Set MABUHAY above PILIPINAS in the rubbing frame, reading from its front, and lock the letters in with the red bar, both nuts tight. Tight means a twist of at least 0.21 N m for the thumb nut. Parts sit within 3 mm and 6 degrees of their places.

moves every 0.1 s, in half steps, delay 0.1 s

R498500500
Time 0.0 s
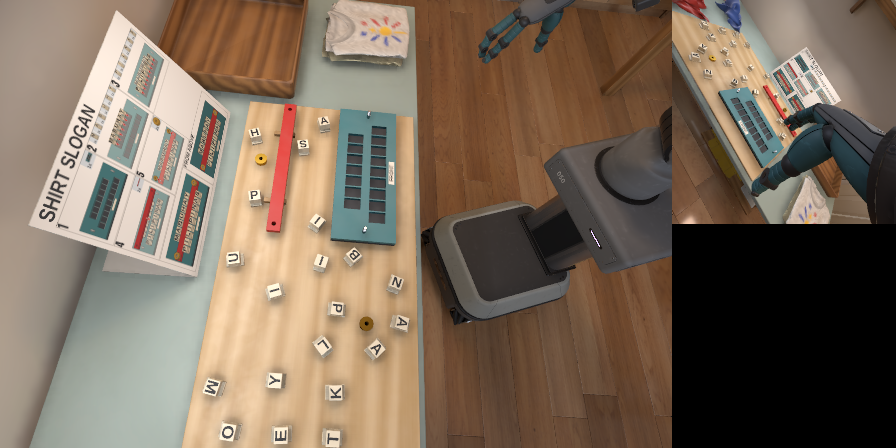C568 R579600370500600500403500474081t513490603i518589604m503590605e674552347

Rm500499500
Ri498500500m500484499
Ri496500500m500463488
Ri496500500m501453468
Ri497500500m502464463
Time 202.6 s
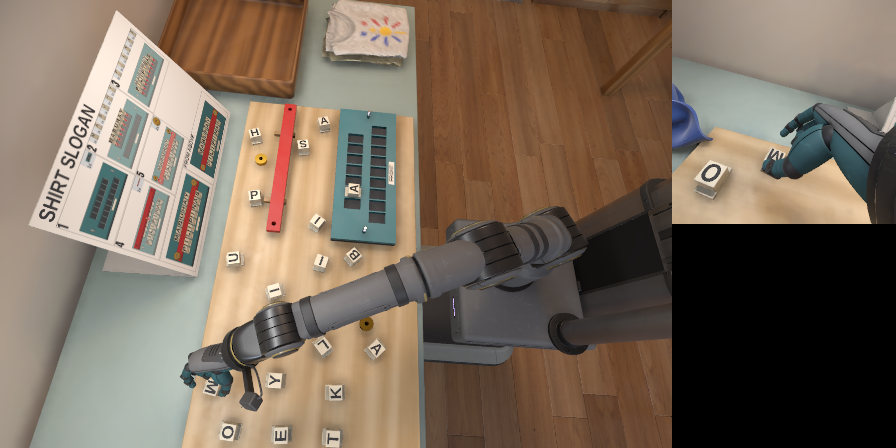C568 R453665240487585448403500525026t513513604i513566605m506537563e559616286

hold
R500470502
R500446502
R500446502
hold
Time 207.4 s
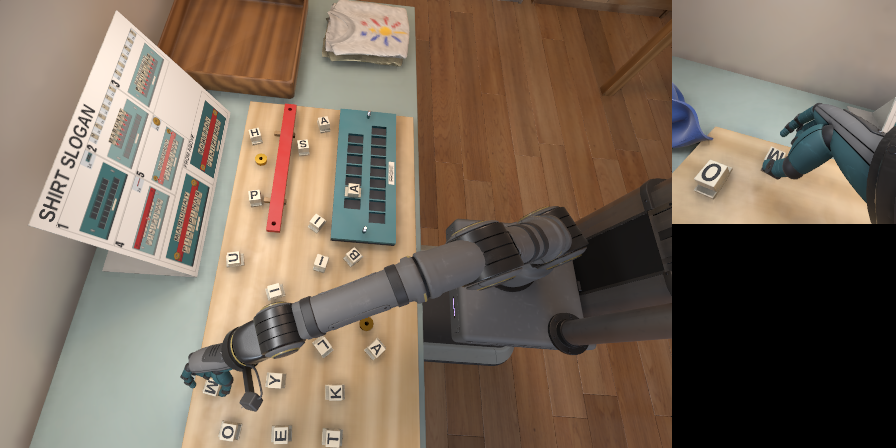C568 R453664240487585448403500525026t513513604i513566605m506537563e559616286

hold
hold
hold
hold
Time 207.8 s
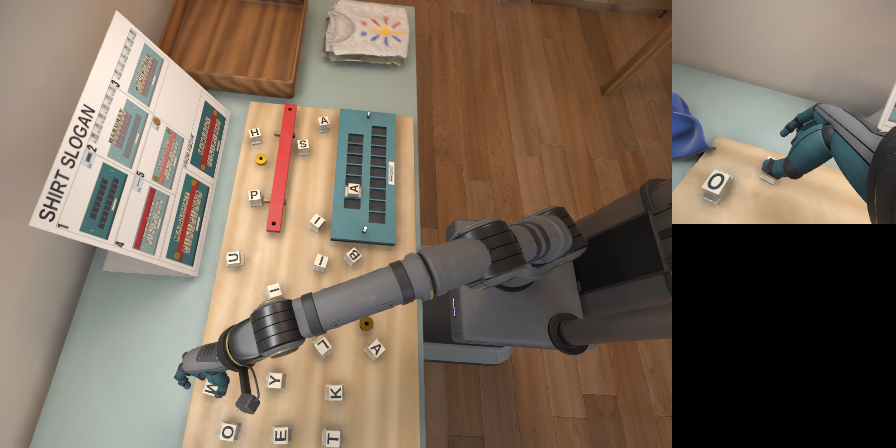C568 R453657240487585448403500525026t513513604i513566605m506537563e560615286

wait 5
R500512502
R500528502
R500538502
R500538502
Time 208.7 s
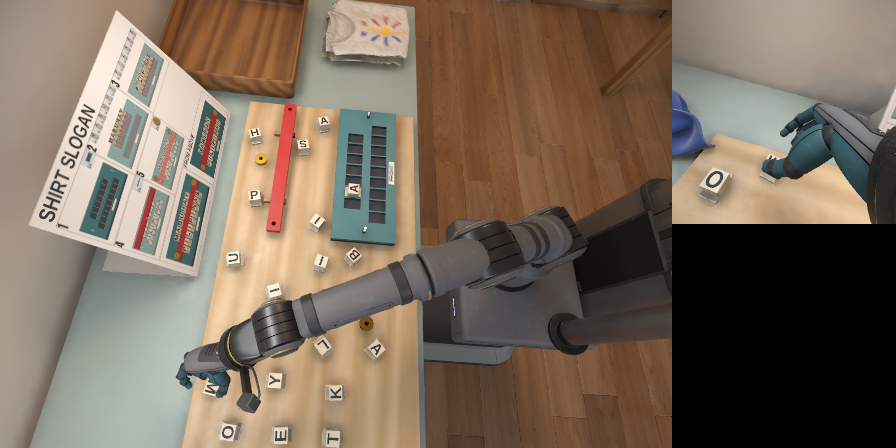C568 R453661240487585448403500525026t513513604i513566605m506537563e560615286

R500524502
R500512502
hold
hold
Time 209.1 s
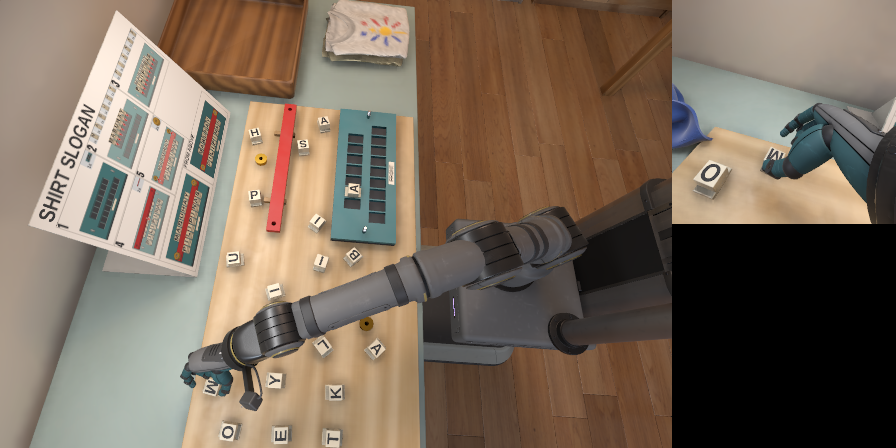C568 R453665240487585448403500525026t513513604i513566605m506537563e559616286

hold
R500470502
R500446502
R500448502
R500472502
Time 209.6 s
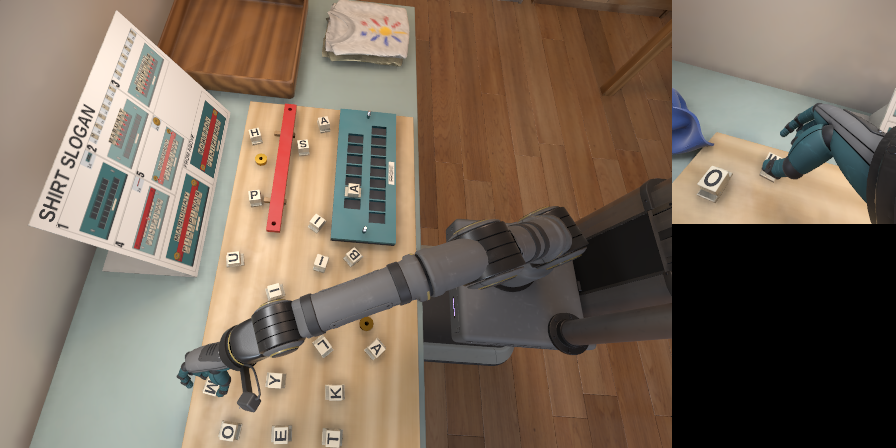C568 R453659240487585448403500525026t513513604i513566605m506537563e560615286

hold
hold
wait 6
R500512502
R500528502
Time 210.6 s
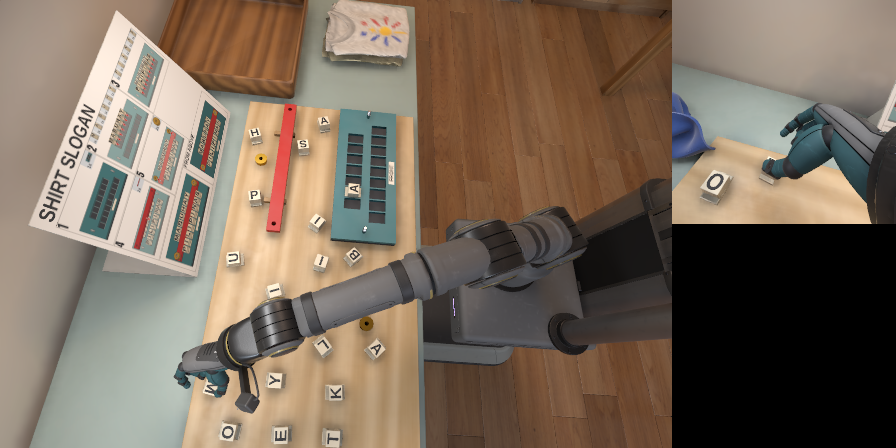C568 R453657240487585448403500525026t513513604i513566605m506537563e560615286

R500538500
R500538500
R500524500
R500512502
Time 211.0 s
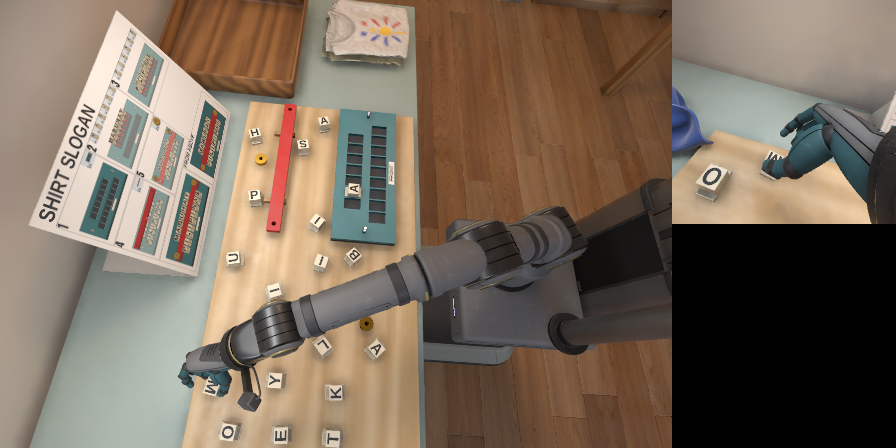C568 R453664240487585448403500525026t513513604i513566605m506537563e559616286

hold
hold
hold
R502470502
R502446502
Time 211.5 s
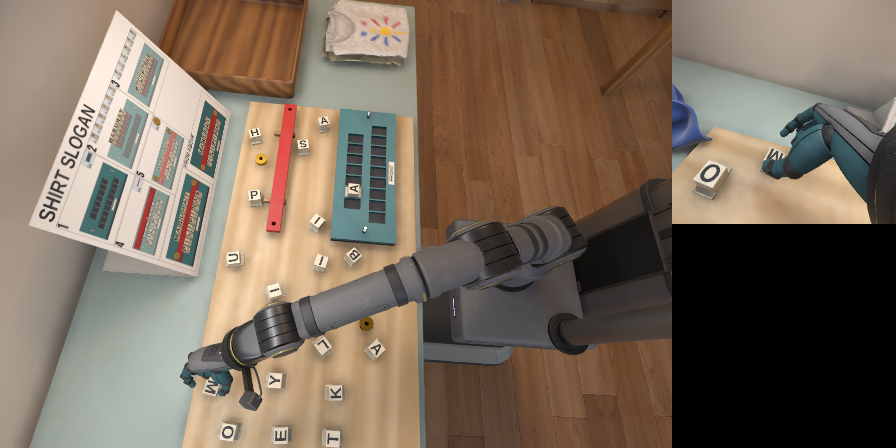C568 R453665240487585448403500525026t513513604i513566605m506537563e559616286

R500446502
hold
hold
hold
